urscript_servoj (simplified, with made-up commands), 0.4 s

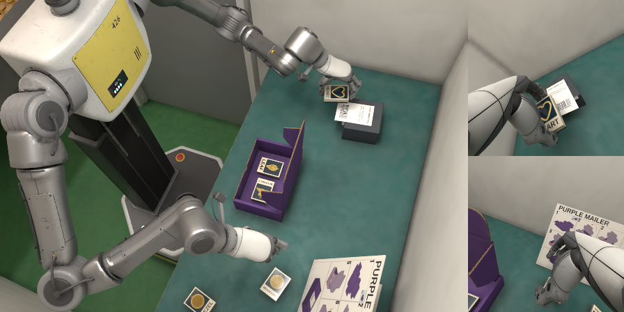R joints 19 50 -31 124 35 -67 60, 591 -232 192, 1 34 -94, 100 -1 1, 42, tips 12 11 130, 16 91 132, 7 47 80, -11 43 71. L joints 18 31 -24 110 8 -86 49, 623 300 131, 1 0 -100, -96 -26 -1, 70, tips 11 -7 134, 25 -93 136, 7 -94 135, -11 -47 60. Torso joints 837. Base. Camera 752 -485 1188, -29 39 -87, 91 39 -13
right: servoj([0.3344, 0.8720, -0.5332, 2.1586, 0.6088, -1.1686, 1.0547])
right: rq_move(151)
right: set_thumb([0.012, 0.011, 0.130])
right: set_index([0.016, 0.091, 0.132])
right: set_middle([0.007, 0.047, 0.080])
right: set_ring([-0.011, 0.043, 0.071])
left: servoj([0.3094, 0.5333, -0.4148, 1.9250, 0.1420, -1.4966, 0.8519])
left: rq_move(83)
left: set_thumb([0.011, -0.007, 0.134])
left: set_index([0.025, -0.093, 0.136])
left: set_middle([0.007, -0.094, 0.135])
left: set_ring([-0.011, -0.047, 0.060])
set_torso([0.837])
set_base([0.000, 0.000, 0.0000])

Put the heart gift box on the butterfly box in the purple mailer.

right: servoj([0.3339, 0.8704, -0.5346, 2.1560, 0.6063, -1.1670, 1.0538])
right: rq_move(150)
right: set_thumb([0.012, 0.010, 0.130])
left: servoj([0.1608, 0.4763, -0.5558, 2.2292, 0.0023, -1.6575, 0.8904])
left: rq_move(119)
left: set_thumb([0.010, -0.020, 0.133])
left: set_index([0.025, -0.087, 0.136])
left: set_middle([0.007, -0.087, 0.134])
set_torso([0.838])
set_base([0.000, 0.000, 0.0001])
